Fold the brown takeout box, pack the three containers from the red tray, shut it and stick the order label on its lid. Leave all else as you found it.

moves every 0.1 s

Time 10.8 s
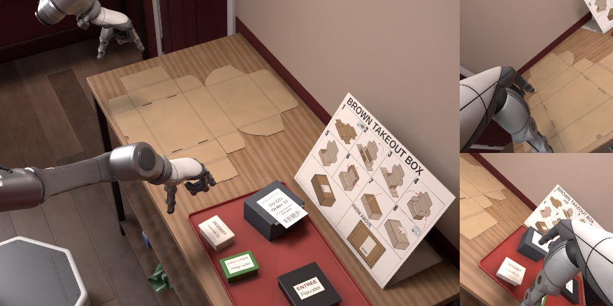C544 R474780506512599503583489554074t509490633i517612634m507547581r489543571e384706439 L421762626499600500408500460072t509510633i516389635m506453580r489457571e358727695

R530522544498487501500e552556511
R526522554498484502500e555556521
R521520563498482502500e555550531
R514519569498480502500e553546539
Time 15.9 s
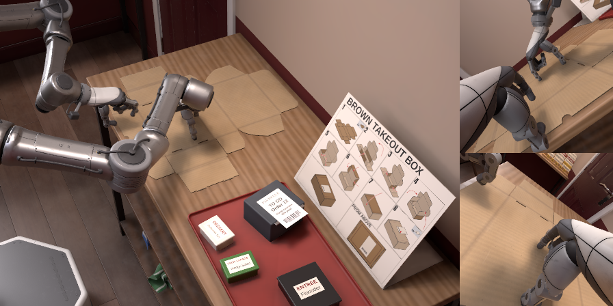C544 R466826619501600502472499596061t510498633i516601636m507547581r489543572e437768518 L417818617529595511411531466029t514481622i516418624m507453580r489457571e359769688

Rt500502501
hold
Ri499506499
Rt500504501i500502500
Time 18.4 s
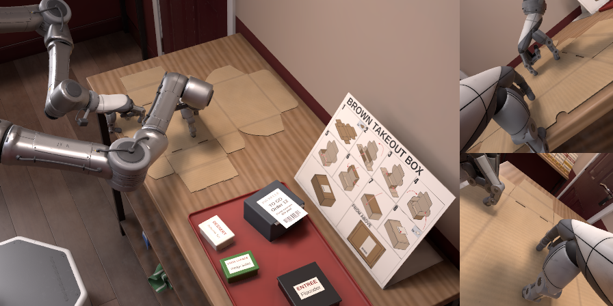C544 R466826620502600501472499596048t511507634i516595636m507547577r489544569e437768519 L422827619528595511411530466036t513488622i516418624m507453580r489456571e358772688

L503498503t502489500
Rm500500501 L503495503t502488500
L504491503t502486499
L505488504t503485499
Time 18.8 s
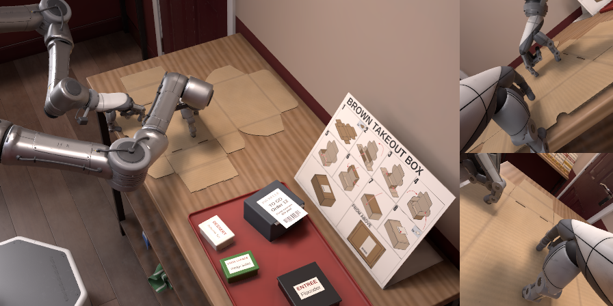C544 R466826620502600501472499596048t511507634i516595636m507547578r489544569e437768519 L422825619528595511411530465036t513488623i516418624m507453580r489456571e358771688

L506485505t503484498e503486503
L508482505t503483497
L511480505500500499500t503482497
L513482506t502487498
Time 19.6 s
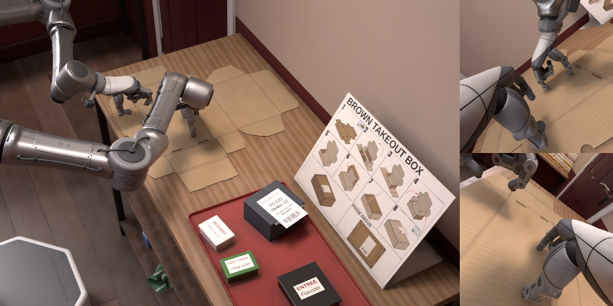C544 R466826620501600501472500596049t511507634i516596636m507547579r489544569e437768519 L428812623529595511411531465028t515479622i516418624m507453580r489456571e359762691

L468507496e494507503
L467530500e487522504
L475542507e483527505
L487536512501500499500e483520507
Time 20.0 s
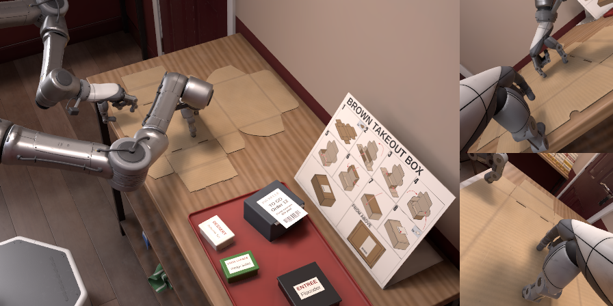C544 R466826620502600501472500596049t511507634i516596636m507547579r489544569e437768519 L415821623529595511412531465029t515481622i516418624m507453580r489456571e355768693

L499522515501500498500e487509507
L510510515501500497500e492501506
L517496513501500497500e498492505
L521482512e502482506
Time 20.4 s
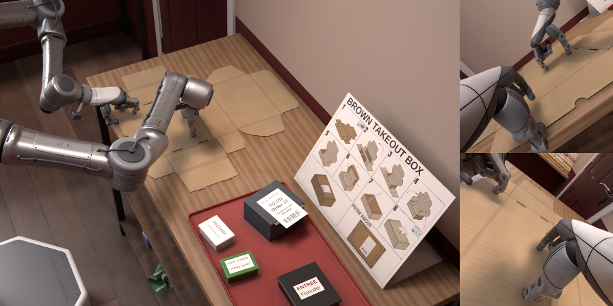C544 R466826620502600501472500596049t511507634i516596636m507547579r489544569e437768519 L418825629533593513413536466029t515481622i516418624m507453580r489456571e351769695

L523473512e504476505
L525470512e504473506
L529474514500500502500e504474505
L534483517499500504500e504477503
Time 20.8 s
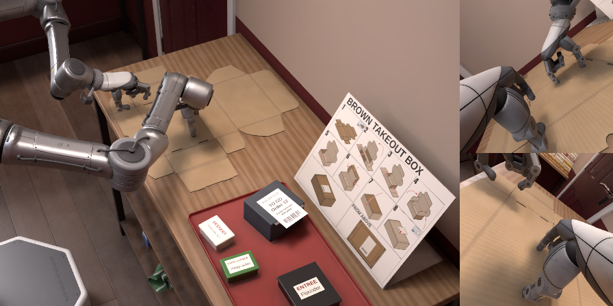C544 R466826620502600501472500596049t511507634i516596636m507547579r489544569e437768519 L428814634533594513413535466029t515481622i516418624m507453580r489456571e353759698

L538494519497500506500e504482501
L538504519497500507500e506487498
L533511516497500506500
L525513512498500505500
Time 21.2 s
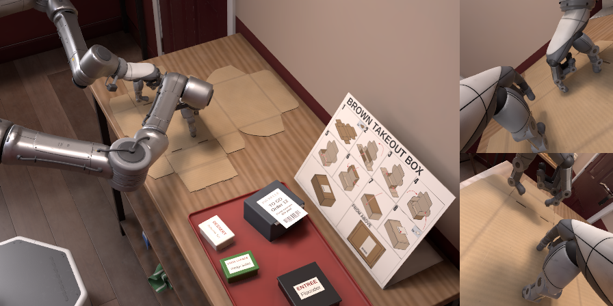C544 R466826620502600501472500596049t511507634i516596636m507547579r489544569e437768519 L442814641524597509410526465029t515481622i516418624m507453580r489456571e355753697

L514512507498500503500
L506507503
L490496502500504499500t500496500i500503499
L469482503501511498500t501495500i501504500e473485524
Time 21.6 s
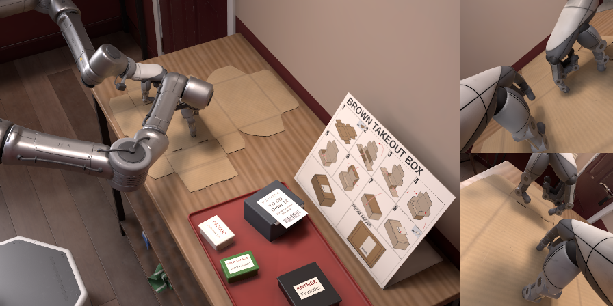C544 R466826620501600501472500596049t511507634i516596636m507547579r489544569e437768519 L444816642522597508409523466028t515480622i516418624m507453580r489456571e354754697

L450477509501517497500i501505500e454479536
L442482515500519497500i500503500e440482539
L440492520500519497500t501489498i502512496m500500498r500500498e429487538
L440500525500519498500t500499500i500501500m500500501r500500501
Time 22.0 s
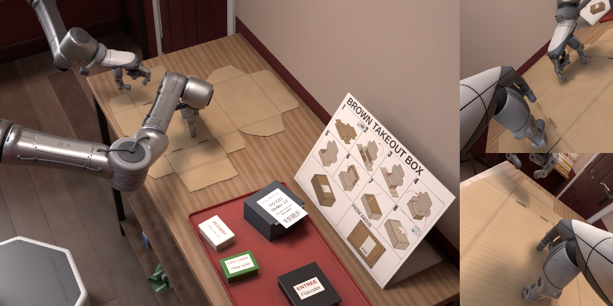C544 R466826620502600501472500596049t511507634i516596636m507547579r489544569e437768519 L422809648528596503405528490018t516474622i517425623m507453579r489456571e332747712

L453504521500515499500m500500501r500500501
L476503511500508500500r500500501
L495502502
hold
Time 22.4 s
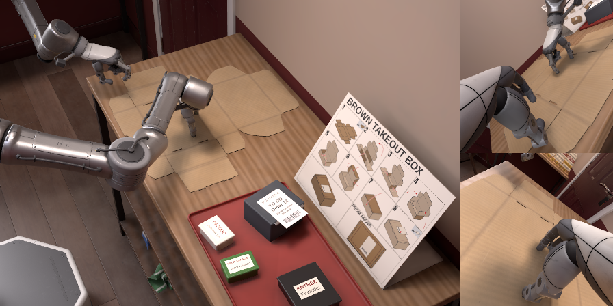C544 R466826620502600501472499596049t511506634i516596636m507547579r489544569e437768519 L410809653530595499405530503020t516475622i517424624m507453580r489457571e315745718

hold
hold
hold
L502501500
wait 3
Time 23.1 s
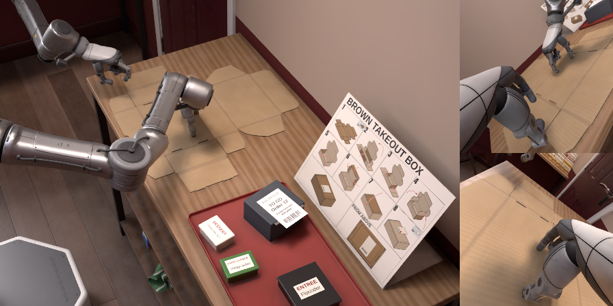C544 R466826620502600501472499596049t511506634i516596636m507547579r489544569e437768519 L410810653529596499404529503020t515475622i517424624m507453580r489457571e315745718

L503483491500493500500t499504500i499496500
L505470479500486499500t499506500i499494500e531491492
L509482462500484499500e554505482
L512506450501485500500e568528471
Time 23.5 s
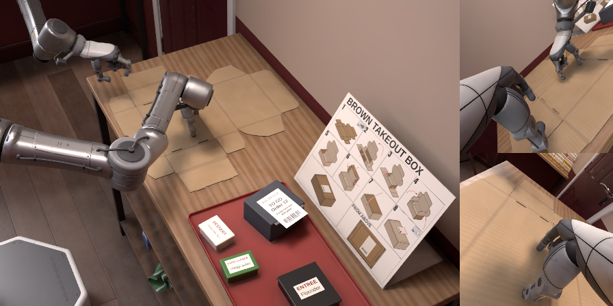C544 R466826620502600501472499596049t511506634i516596636m507547579r489544569e437768519 L411802646530595503405530489028t515480622i516418624m507453580r489457571e326744715

L513521443501486500500e574542459
L513525443501487499500e569543451
L512533448500488499500e557544448
L511537458500490500500e540543452
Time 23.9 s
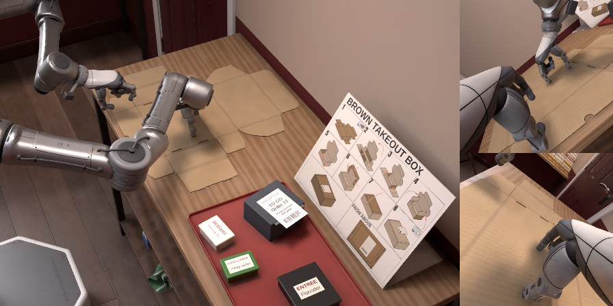C544 R466826620502600501472499596049t511506634i516596636m507547579r489544569e437768519 L416812624530595509409531471029t515481622i516418624m507453580r489457571e353761697

L507537476500494500500e520534468
L504531492e505521485
L502519500
L501508501500500500500
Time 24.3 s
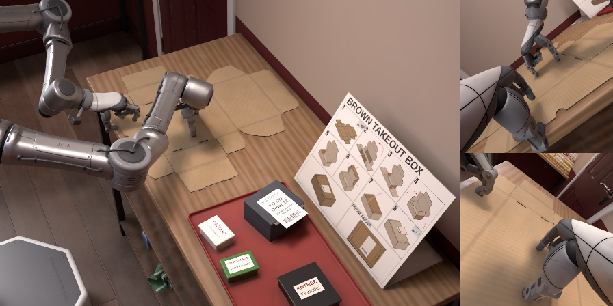C544 R466826620502600501472500596049t511507634i516596636m507547579r489544569e437768519 L418825618529595511411531466029t515481622i516418624m507453580r489457571e358771688

hold
hold
L503505501
L504509503
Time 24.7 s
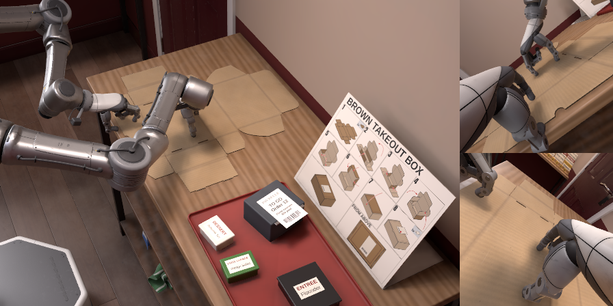C544 R466826620502600501472500596049t511507634i516596636m507547579r489544569e437768519 L418825618529595511411531466029t515481622i516418624m507453580r489457571e358772688

L505508503
L507504503
L511501505
L514501507
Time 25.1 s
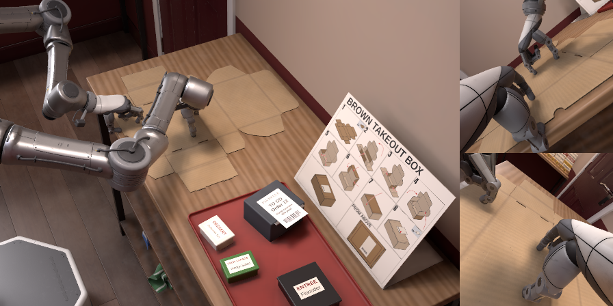C544 R466826620502600501472500596049t511507634i516596636m507547579r489544569e437768519 L420827619529595511411531466029t515481622i516418624m507453580r489457571e357772688

L511501506
Lt501493501
R498523496 L504502504t502490501
R498524496 L504501504t502488501
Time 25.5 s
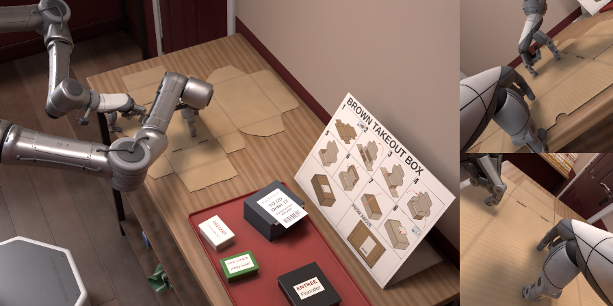C544 R466826620502600501472500596049t511507634i515597636m507547579r489544569e437768519 L422827620528595510411530466038t513490622i516418624m507453580r489457571e357772688

L504499504t502486500
L504497504t503484499e501494502
L504495504t503483498e502492502
L504493504t503481498
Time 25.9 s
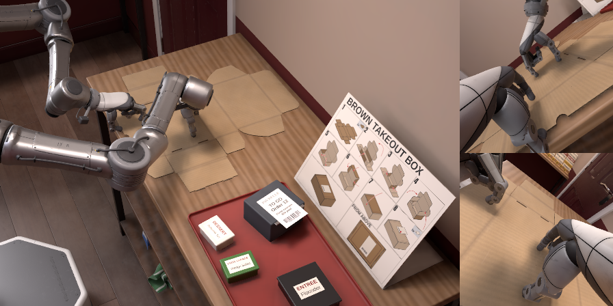C544 R466826620502600501472500596049t511507634i515597636m507547579r489544569e437768519 L422825620529595510411531466037t513489623i516418624m507453580r489457571e358770689

L505492504t504480497
L507490504t504479497
L508489504t504478496
L509489505t504477496
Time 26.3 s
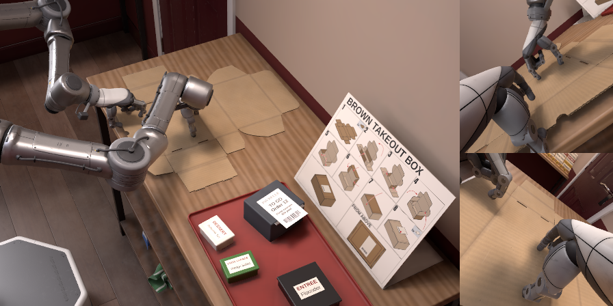C544 R466826620502600501472500596049t511507634i515597636m507547579r489544569e437768519 L423821620528595510411530466036t513488623i516418624m507453580r489457571e358768689

L509490505t504477495
L510490505
L507491503t499504501
R498523495 L507490503t498513503e502489502
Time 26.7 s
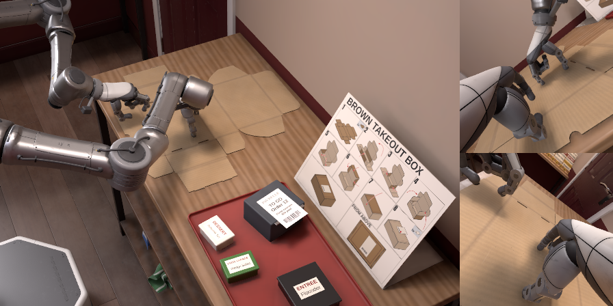C544 R466826620502600501472500596050t511506634i515598635m507547579r489544569e437768519 L426817622529595511411531466016t517468619i516418624m507453580r489457571e358765690

L507491503t498513503
L508492503
L508493504
L506493503
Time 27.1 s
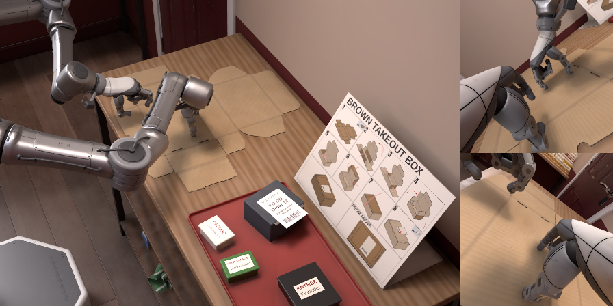C544 R466826620502600501472500596050t511506634i515598635m507547579r489544569e437768519 L428814623529595511411531466028t515480622i516418624m507453580r489457571e359761691

L489493499t500501500
L471497495e495503504
L464518498e489515505
L470538503e484525506
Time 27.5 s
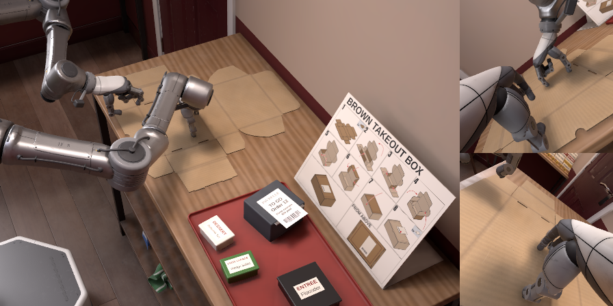C544 R466826620502600501472500596050t511506634i515598635m507547579r489544569e437768519 L420814623530595511411532466029t514481622i516418624m507453580r489457571e357763693

R498523495 L481541509500500500500e482525506
L492530513501500499500e485515507
L505516515502500498500e490504507
L514504514501500497500e495496506
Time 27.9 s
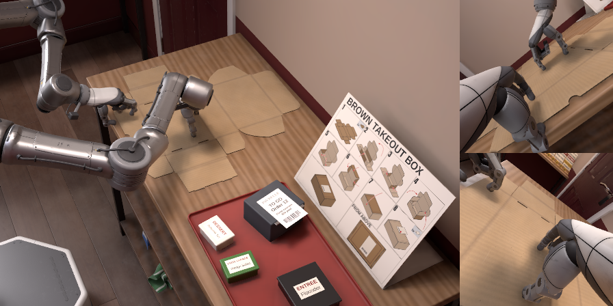C544 R466826620502600501472500596050t511506634i515598635m507547579r489544569e437768519 L415826627531594512412534467029t514481622i516418624m507453580r489457571e351770695

L519488513
L522477511500500499500
L525470511
L527472513e505474504
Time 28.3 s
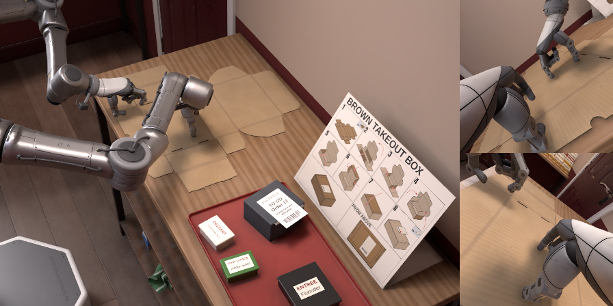C544 R466826620502600501472500596050t511506634i515598635m507547579r489544569e437768519 L424819632533593512413536467030t514482622i516418624m507453580r489457571e351763697

L532479515499500503500e506473503
L537488517498500505500e506477501
L538500518497500507500e506486498
L536508518497500507500e507491496
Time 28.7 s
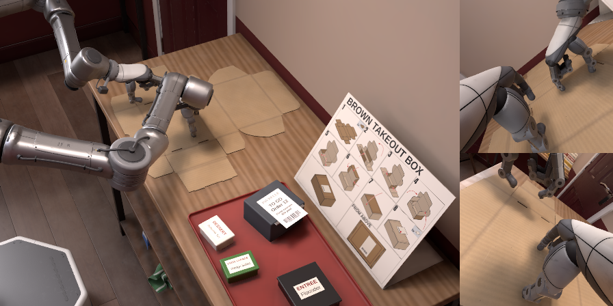C544 R466826620502600501472500596050t511506634i515598635m507547579r489544569e437767519 L438813639527596510411529466030t514482622i516418624m507453580r489457571e354754698

L529512514498500506500
L520513509498500504500
L510509504
L500503502500502500500t500498500i500501500
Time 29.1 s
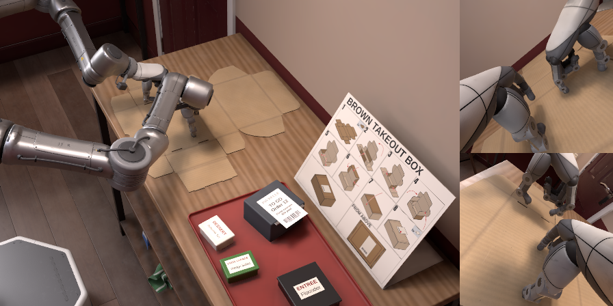C544 R466826620502600501472500596050t511506634i515598635m507547579r489544569e437767519 L446817643521597508409522465030t514482622i516418624m507453580r489457571e356753696

L479488502501508499500t501495500i501504500
L459478505500514498500i501505500e462480532
L445478512500518497500
L440487518500519497500i500502500
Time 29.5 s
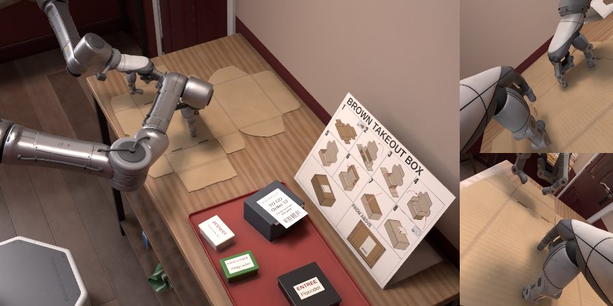C544 R466826620502600501472500596050t511506634i515598635m507547579r489544569e437767519 L432810645525597505405526481023t515477622i517422624m507453580r489457571e343748707

L440496524500519497500i500502499
L445502525500518497500t500494499i501507498m500500498r500500498e425490528
L464504517500512499500t500500499i500501500m500499500r500501500
Lt500499500i500498501m500500501r500500501
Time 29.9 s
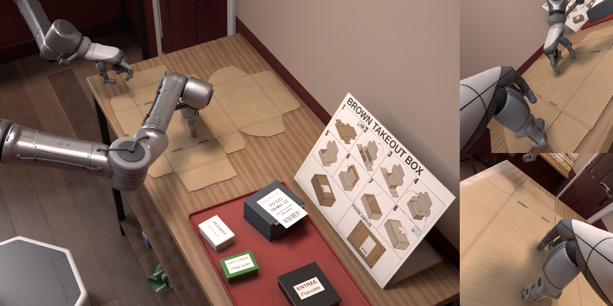C544 R466826620502600501472500596050t511506634i515598635m507547579r489544569e437768519 L411809654530595499405530503017t516474622i518427622m507453579r489457570e316744718

Lt500501500m500500501r500500501
L502501499
L501498499500499500500t500502500i500498500
L502483492500493500500t499506500i499495500
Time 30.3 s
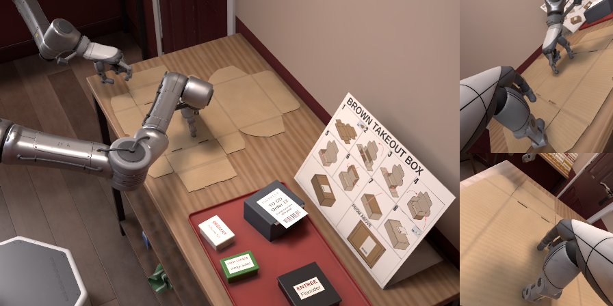C544 R466826620502600501472500596050t511506634i515598635m507547579r489544569e437768519 L411809654529596499404529504021t515475622i517423624m507453580r489457571e315744718

L505471480500487500500i499494500
L509483463500485500500i499496500e551506483
L512506450501485500500e568525472
L513521444501486500500e573540461
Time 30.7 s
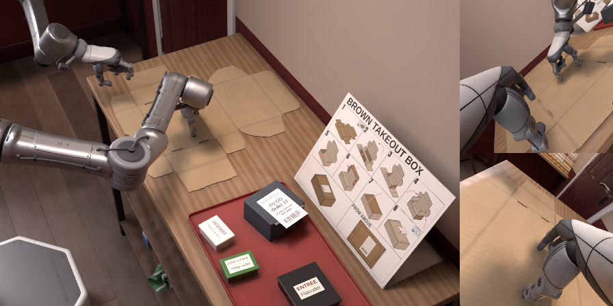C544 R466826620502600501472500596050t511506634i515598635m507547579r489544569e437768519 L413804641530595504406530485029t515481622i516417624m507453580r489457571e333747712

L513525444501487499500e569544452
L512532449501488499500e557545450
L510538458501490500500e541544454
L507538475500494500500e521534469
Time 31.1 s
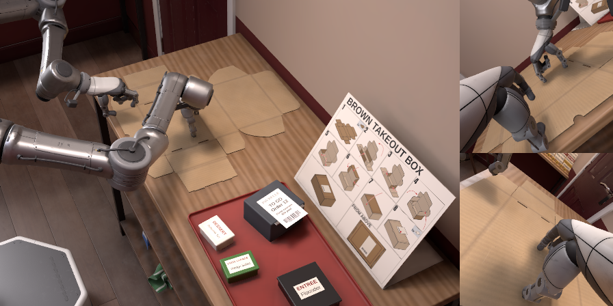C544 R466826620502600501472500596050t511506634i515598635m507547579r489544569e437767519 L417814623529595509409531471029t515481622i516417624m507453580r489457571e356765693

L504532491e505522486
L502519500
hold
hold
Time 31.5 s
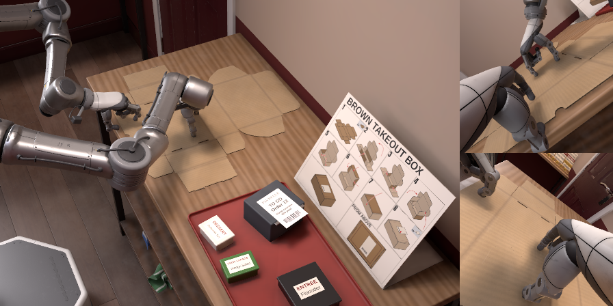C544 R466826620502600501472500596050t511506634i515598635m507547579r489544569e437768519 L418825619529595510410531468029t515481622i516417624m507453580r489457571e357771690

hold
L503505501
L504509502
L505508503
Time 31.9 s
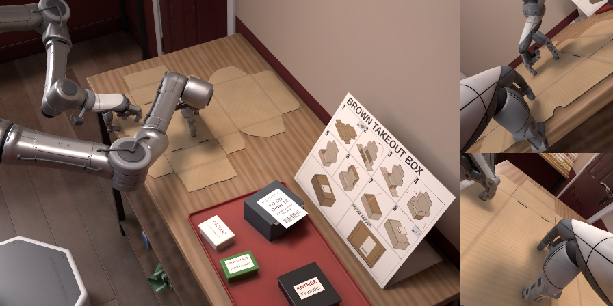C544 R466826620502600501472500596050t511506634i515598635m507547579r489544569e437768519 L419827619529595510410531468029t515481622i516417624m507453580r489457571e356771690

L507504503
L512501505
L515501507e502493501
L512501507
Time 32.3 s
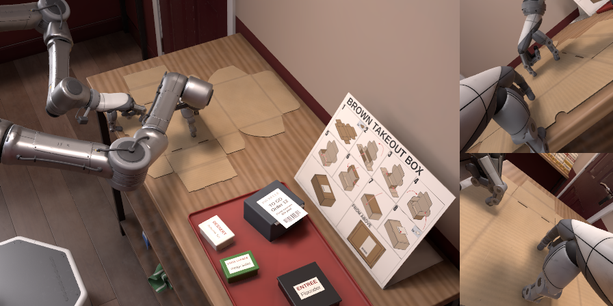C544 R466826620502600501472500596050t511507634i515598635m507547579r489544569e437768519 L423827621529595510410530468038t513490621i516417624m507453580r489457571e357770690

L508502506t501492501
L505502505t502488501
L504500505t502486501
L504499505t503484500
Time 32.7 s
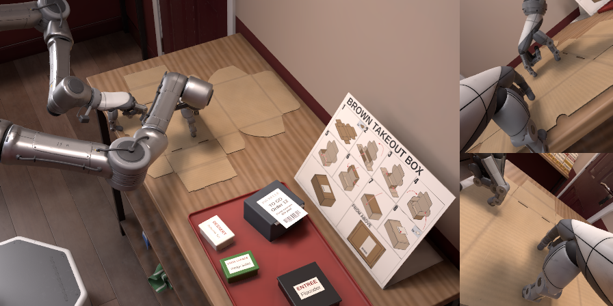C544 R466826620502600501472500596050t511507634i515599635m507547579r489544569e437768519 L423826621528595510410530468039t513491623i516417624m507453580r489457571e357769690

L504498504t503482499
L505495504t503481498
L505493504t504479497
L506491504t504478496
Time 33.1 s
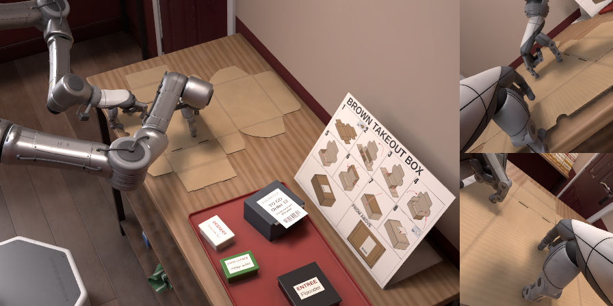C544 R466826620502600501472500596050t511507634i514599635m507547579r489544569e437768519 L423824621528595510410530468038t513489624i516417624m507453580r489457571e357769690

L506490503t504477496
L508490504t504476495
L509490504
L510490504t504478495
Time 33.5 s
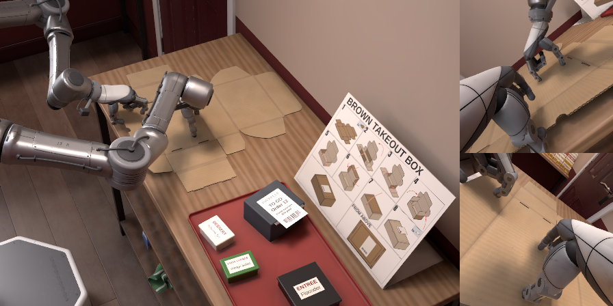C544 R466826620502600501472500596051t511506634i514599635m507547579r489544569e437768519 L424820622528595510410530468036t513487623i516417624m507453580r489457571e357766691

L510490504t504479496e503488502
L511490505t504480496e503489501
L512491505t503481497
L513493505t503482498
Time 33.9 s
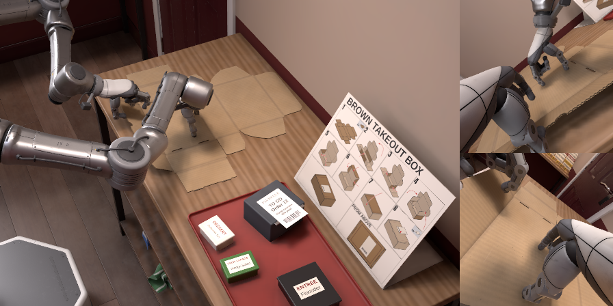C544 R466826620502600501472500596051t511506634i514599635m507547579r489544569e437768519 L426816623528595510410530468035t514486621i516417624m507453580r489457571e358762692

L513494505
L514495505t503484499
R497523495 L511496505
R497524495 L494496500t502486500e498498502
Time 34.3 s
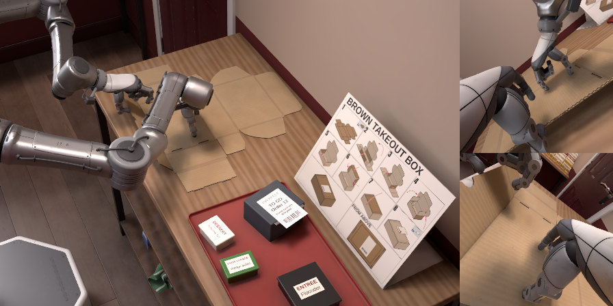C544 R466826620502600501472500596051t511506634i514599635m507547579r489544569e437768519 L429812625528595510410530468029t515481620i516417624m507453580r489457571e358759693

L474500495e495504503
L465518497t500500501e489516505
L468537504t499507502e483527506
R497523494 L480540511501500499500t498508502e481526507
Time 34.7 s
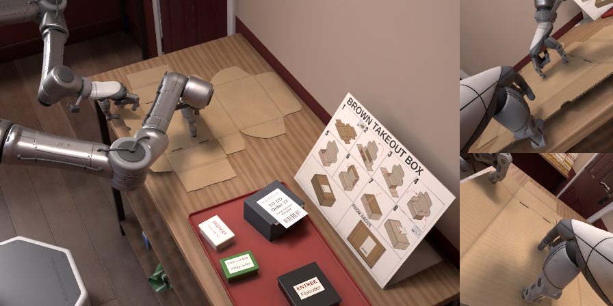C544 R466826620502600500472500596051t511506634i514599635m507547579r489544569e437768519 L416821625529595510410531468025t515477622i516417624m507453580r489457571e354765694

L493530514501500498500t499506501e484516507
L506515514501500497500
L514503513501500497500
L519488512
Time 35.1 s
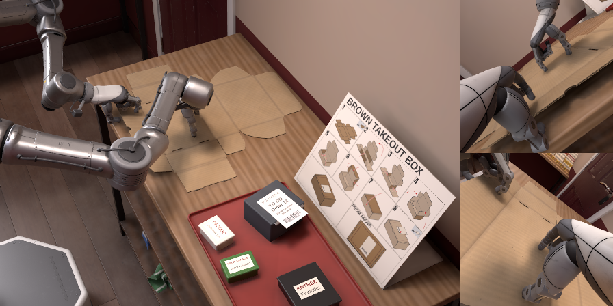C544 R466826620502600500472500596051t511506634i514600635m507547579r489544569e437767519 L419826631533594512412535469029t514481622i516417624m507453580r489457571e349769697

L522476511e504478505
L525470511e506473504
L528471513e505473504
L533479515499500503500e506474502
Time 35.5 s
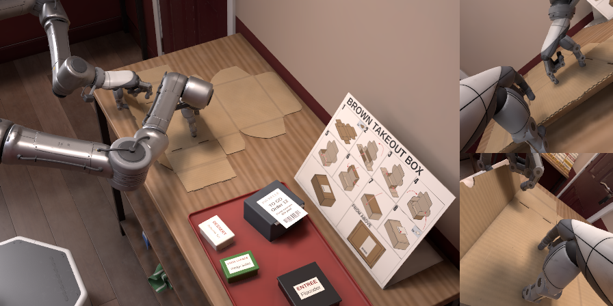C544 R466826620502600500472500596051t511506634i514600635m507547579r489544569e437767519 L429815635533594512412535469034t514486622i516417624m507453580r489457571e351759699

L537487517498500505500t501495500e507477500
L540499518497500507500t501493500e508484497
L539508518497500507500e508492495
L531514514498500506500t501493499e507500494
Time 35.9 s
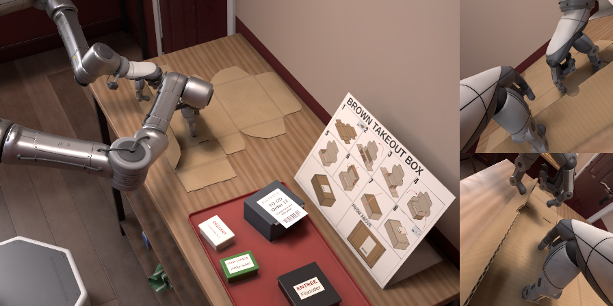C544 R466826620502600500472500596051t511506634i514600635m507547579r489544569e437767519 L442814641524597508409526468032t514484623i516417624m507453580r489457571e354752698

L521513510499500504500e506501495
L511509506t501493499
L501502503500501500500t500497501i500502500
L481489504500507498500t500499501i500505500
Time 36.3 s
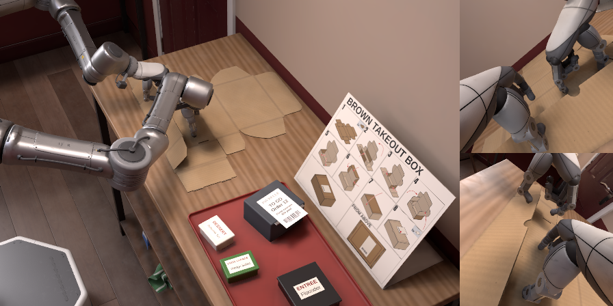C544 R466826620502600500472500596051t511506634i514600635m507547579r489544569e437768519 L446816643521598507408522469029t514481622i516418624m507453580r489457571e356752697

L460479507500515497500i501505500
L444479513500519497500t500497500i500502499e444482539
L440487519500519497500t500494499i500502499m500500498r500500498e433483539
L440496524500519497500t501493499i501504499m500500497e426489534
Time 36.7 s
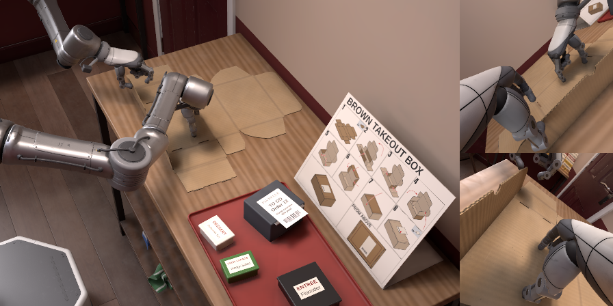C544 R466826620502600500472500596051t511506634i514600635m507547579r489544569e437768519 L424809649527596502404527492024t515478622i517423623m507453579r489457570e335746711

R497523495 L445502525500518497500t500494499m500500497r500499497e426491527
L464504517500512499500t500494499i501506499m500500498e451494515
L485503506t500499500i500500501m500500503r500500502
Lt500502500i499497501
